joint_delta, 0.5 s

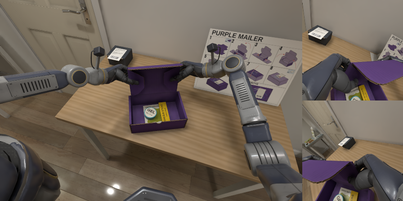R joints 14 52 -34 61 78 -72 19, 585 27 941, -41 76 -51, 91 39 -15, 2, tips 15 38 124, 22 55 125, 5 56 123, -12 56 120, -27 54 109. L joints 69 92 -110 102 109 -12 55, 533 171 950, 12 -85 -52, -95 -24 18, 20, tips 14 -30 123, 21 -64 125, 4 -66 125, -12 -66 121, -28 -64 109. Torso joints 531. Base. Head 12 52. Camera 106 17 1385, 60 13 -79, 21 -98 0

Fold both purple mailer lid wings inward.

R500499501501499499500498t497523490i498486494m500492496r500497499l502499500 L499502499500500501502480t502487497i499508498m500506499r500501500l500503500 B500500500
